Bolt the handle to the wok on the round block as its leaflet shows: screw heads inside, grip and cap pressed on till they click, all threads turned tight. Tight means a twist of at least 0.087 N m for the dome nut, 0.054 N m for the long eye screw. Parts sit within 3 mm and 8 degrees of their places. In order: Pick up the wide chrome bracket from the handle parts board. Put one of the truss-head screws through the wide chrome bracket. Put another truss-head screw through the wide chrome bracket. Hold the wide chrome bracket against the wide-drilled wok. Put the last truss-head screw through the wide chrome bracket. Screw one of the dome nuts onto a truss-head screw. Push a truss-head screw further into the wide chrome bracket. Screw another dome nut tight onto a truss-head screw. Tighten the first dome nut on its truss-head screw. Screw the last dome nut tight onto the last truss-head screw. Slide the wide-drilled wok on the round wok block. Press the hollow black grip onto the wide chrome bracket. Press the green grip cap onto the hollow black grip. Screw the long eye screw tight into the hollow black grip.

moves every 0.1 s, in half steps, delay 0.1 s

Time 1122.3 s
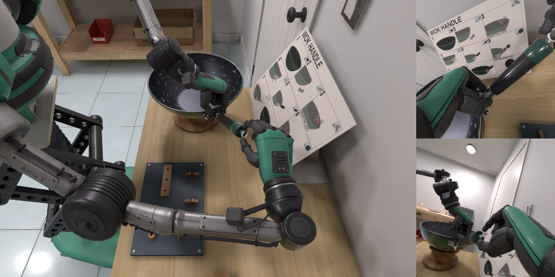C552 R520606335468550581515419556009t515529624i516563626m506543574r490541566l479539560e454601294 L506626369509598482408501461000t516462623i516444625m507455563r490456555l477458551e438548437

Rt500503500i500494500
Rt500501500i501495500
Rt501507498i502492497m500500499r500500499l500500499
Rt502514496i503486494m500500497r500500497l501500497
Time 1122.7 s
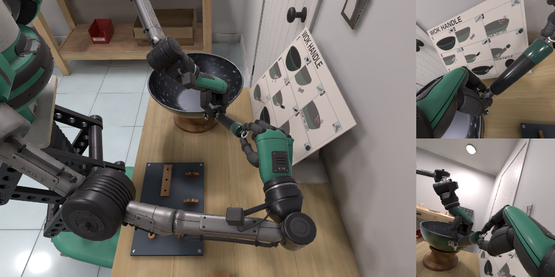C552 R520606335468550581515419556005t515531624i516558626m506543574r490541566l479539560e454601294 L506626369509598482408501461000t516462623i516444625m507455563r490456555l477458551e438548437

Rt502517494i503485493
R500498500491514522500i501489495m500500497r500500497l501501497
R500498500478534555500t500502500i499498500m500500497r499500497l501500497
R498498496467548580500t501500500i499499500m500500497
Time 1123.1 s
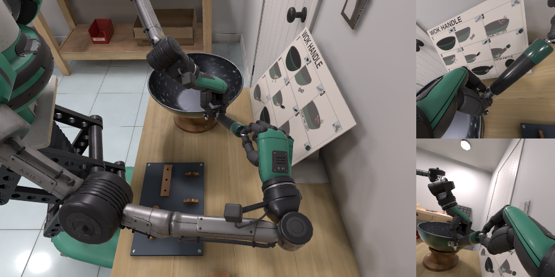C552 R521606336467550580535427559000t515540622i517549622m506543570r490541562l479539556e449606290 L506626369509598482408501461000t516462623i516445625m507455563r490456555l477458551e438548437

R498498496465552588500t500494502i499507502m500500504r500500504l500500504e422518420
R497498499465554588500t501499501i500502501m500500504r500500503l499500504
R498498501465554588500t501506498i501496498m500500501r500501500l500501501
R500498500464554586500t502515495i502487495m500500497r500500497l500500497 Lt503468483i507534480
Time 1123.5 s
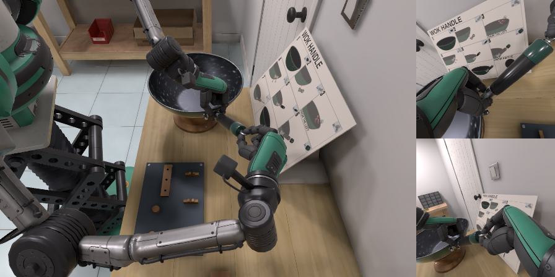C552 R520606335466550580581473552000t515537623i517553624m507543573r490540565l479539559e438607278 L506626369509598482408501461000t516462623i516445625m507455563r490456555l477458551e438548437

R501496502466554585500t502515494i502487494r500500497l501501497
R500496500466554585500t502511496m500500497r500500497l501501498
R500496500465554588500t502511496i502489495m500500497r500500497l501501498
R500498500465554588500m500500497l500500498
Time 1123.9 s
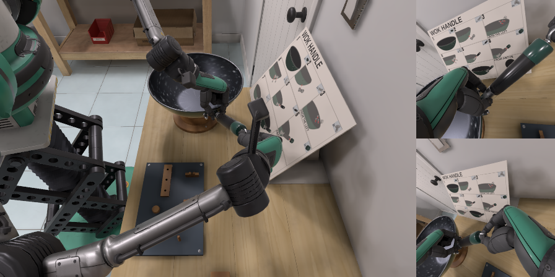C552 R520606336466549580588546510000t515543621i517549623m507543568r490541560l479540555e437591265 L506625369509598482408501461000t516462623i516445625m507455563r490456555l477458551e438548437

R500498500465554588500i502488495m500500497r500501497l500500498
R500498500465552588500m500500497l500500498
R501498502465552588500
R499496503472538567500t501512496i502487494m500501498r499501498l500501498
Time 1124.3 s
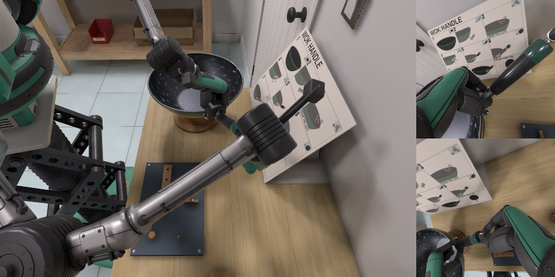C552 R520606335467549581541585466000t515543622i517549623m507544565r490541558l479540552e450585273 L506626369509598482408501461000t516462623i516445625m507455563r490456555l477458551e438548437

R499496503485518534500
hold
Rt502511495m500501499r500501499l500501500
Rt504510496
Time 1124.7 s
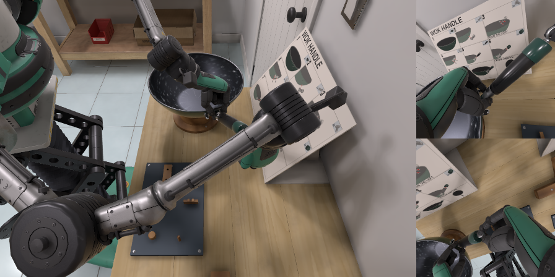C552 R520606335466550580525587457000t513546621i524544622m507545564r490542556l478541551e454584276 L506625369509598482408502461000t516462623i516444625m507455563r490456555l477458551e438548437

Rt503504499i496496498
Rt501499501i499500500m500499501r500499500l500499500
Rt501498500i501501500
Rt502497500i502501500
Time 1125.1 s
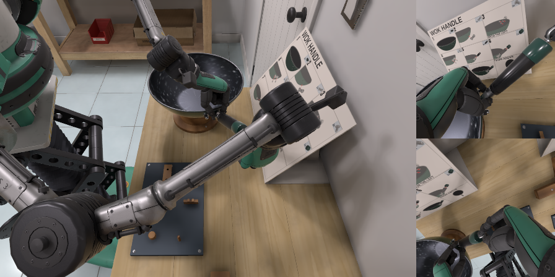C552 R520606335466549580525587457000t511545621i524546623m507544564r490542556l478541551e454584277 L506626369509598482408501461000t516462623i516444625m507455563r490456555l477458551e438548437

Ri502502500 Lt502469484
Rt503495501i502504500m500500501r500500501l501500501
Rt504485502i499516502m500499505r500499502l501500503
Rt505478503i496519503m500499507r500499506l501499503
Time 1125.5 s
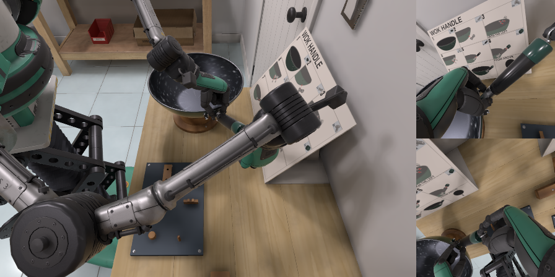C552 R520606335466549580525587458000t512542621i526549623m507544564r490542557l478541551e454584277 L506626369509598482408501461000t516462623i516444625m507455563r490456555l477458551e438548437

Rt505477502i493517502m500499507r500499504l501498506
Rt502488501i493509501m500500505l500499504
Rt500499500i494504500r500501504l500500503
Rt499505500m500501502l500500502
